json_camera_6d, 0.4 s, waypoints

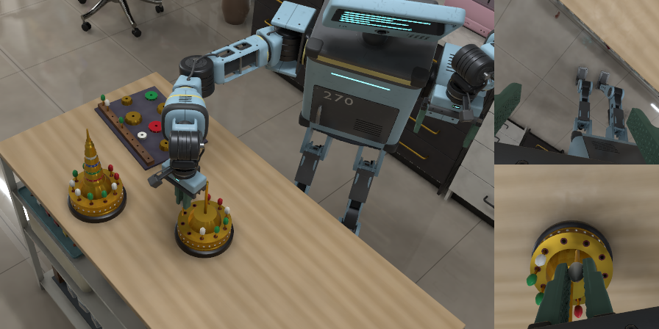R -167 97 1519, -9 69 72, -77 -50 38, 15. L 475 -74 1418, -9 69 72, -94 -30 17, 110. Base. Camera 1356, 9 -69 -72
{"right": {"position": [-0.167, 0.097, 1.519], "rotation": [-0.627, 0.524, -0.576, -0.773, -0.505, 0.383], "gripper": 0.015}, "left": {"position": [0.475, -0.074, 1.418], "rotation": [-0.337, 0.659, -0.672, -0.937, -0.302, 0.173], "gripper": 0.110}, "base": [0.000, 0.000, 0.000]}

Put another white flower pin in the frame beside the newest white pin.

{"right": {"position": [-0.153, 0.139, 1.545], "rotation": [-0.645, 0.507, -0.571, -0.758, -0.515, 0.399], "gripper": 0.000}, "left": {"position": [0.476, -0.074, 1.419], "rotation": [-0.336, 0.660, -0.672, -0.937, -0.302, 0.172], "gripper": 0.110}, "base": [0.000, 0.000, 0.000]}
